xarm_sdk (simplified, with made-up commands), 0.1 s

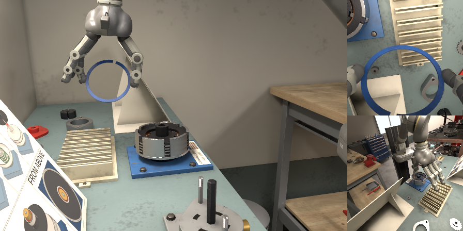R 721 -120 200, 11 2 -99, 97 20 11, 109, tips 0 -70 176, 30 96 176, 0 63 178, -30 102 174. Base. Camera 424 640 332, 16 -95 -29, -99 -16 -2
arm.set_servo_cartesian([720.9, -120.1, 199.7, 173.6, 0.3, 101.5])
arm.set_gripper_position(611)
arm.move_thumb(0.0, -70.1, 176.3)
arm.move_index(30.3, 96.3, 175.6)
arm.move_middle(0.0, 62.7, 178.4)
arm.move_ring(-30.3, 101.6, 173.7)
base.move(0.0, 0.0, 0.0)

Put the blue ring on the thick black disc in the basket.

arm.set_servo_cartesian([689.1, -109.9, 199.1, 173.4, -9.0, 99.2])
arm.set_gripper_position(528)
arm.move_thumb(0.0, -58.4, 177.4)
arm.move_index(30.3, 94.2, 176.3)
arm.move_middle(0.0, 45.7, 178.4)
arm.move_ring(-30.3, 100.1, 174.4)
base.move(0.1, 0.0, 0.0)
